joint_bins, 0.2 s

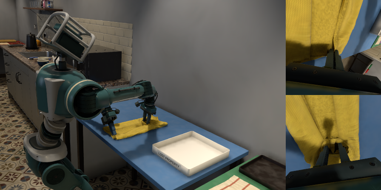R joints 93 5 -118 55 116 -64 43, 569 -17 829, 0 14 -99, 0 99 14, 28. L joints 40 31 -69 123 -122 66 78, 303 -46 821, -1 -64 -77, 0 -77 64, 3. Torso joints 352. Base. Camera -413 -1198 1507, 59 74 -31, 79 -61 5

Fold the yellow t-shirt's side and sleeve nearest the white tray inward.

128 130 128 130 127 128 128 48 128 128 128 128 128 128 128 13 128 128 128 128
